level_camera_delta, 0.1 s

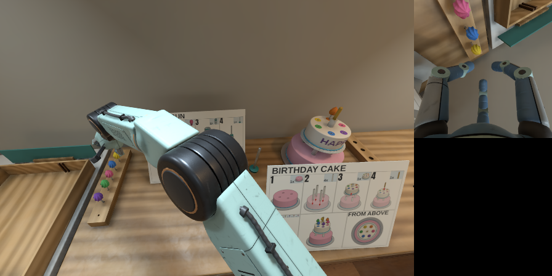R -374 470 476, -43 80 42, -59 -60 54, 38, tips 0 -27 146, 23 13 147, -23 14 146. Base. Head -6 42. Camera 1445, 0 67 74, 100 0 0

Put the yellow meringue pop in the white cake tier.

R487533512502498501500i500500500m499500500 B500500500
